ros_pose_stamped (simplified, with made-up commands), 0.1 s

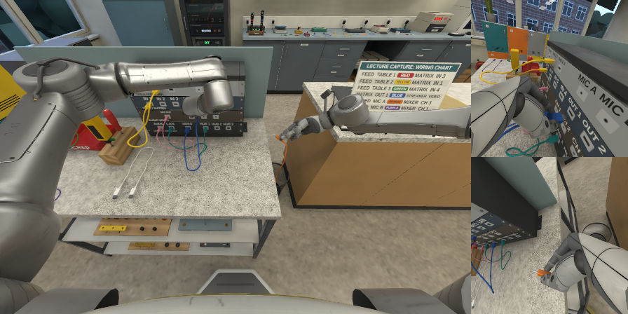R 611 -185 998, -30 85 -43, 81 -1 -59, 2, tips 16 35 135, 18 58 135, 7 48 67, -11 47 60. L 716 152 1056, 71 -1 -71, -1 -100 0, 8, tips 15 -30 134, 17 -61 136, 7 -48 67, -11 -47 60. Base. Head 0 48. Camera 135 -1 1410, 67 0 -75, 0 -100 0
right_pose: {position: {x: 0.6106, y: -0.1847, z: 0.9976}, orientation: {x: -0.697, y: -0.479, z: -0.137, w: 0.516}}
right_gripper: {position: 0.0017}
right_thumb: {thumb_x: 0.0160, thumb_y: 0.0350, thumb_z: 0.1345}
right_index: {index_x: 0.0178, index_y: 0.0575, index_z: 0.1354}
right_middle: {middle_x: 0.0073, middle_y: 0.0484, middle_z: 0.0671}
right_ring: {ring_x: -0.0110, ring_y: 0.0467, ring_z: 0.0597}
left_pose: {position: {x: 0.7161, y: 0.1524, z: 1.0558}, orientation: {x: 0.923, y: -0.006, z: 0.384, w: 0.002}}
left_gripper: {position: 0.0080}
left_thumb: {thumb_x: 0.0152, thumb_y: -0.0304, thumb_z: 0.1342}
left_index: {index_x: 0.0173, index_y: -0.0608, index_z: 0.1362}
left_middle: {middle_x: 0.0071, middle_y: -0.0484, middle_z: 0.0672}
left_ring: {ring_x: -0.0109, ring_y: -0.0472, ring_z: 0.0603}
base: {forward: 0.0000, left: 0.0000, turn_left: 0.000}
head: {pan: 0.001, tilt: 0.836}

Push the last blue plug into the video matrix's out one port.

right_pose: {position: {x: 0.6107, y: -0.1846, z: 0.9976}, orientation: {x: -0.697, y: -0.479, z: -0.137, w: 0.516}}
right_gripper: {position: 0.0000}
right_thumb: {thumb_x: 0.0200, thumb_y: 0.0510, thumb_z: 0.1295}
right_index: {index_x: 0.0205, index_y: 0.0417, index_z: 0.1296}
right_ring: {ring_x: -0.0110, ring_y: 0.0474, ring_z: 0.0597}
left_pose: {position: {x: 0.7205, y: 0.1537, z: 1.0571}, orientation: {x: 0.920, y: 0.011, z: 0.391, w: -0.002}}
left_gripper: {position: 0.0000}
left_thumb: {thumb_x: 0.0184, thumb_y: -0.0463, thumb_z: 0.1299}
left_index: {index_x: 0.0201, index_y: -0.0441, index_z: 0.1303}
left_ring: {ring_x: -0.0109, ring_y: -0.0471, ring_z: 0.0603}
head: {pan: 0.001, tilt: 0.833}
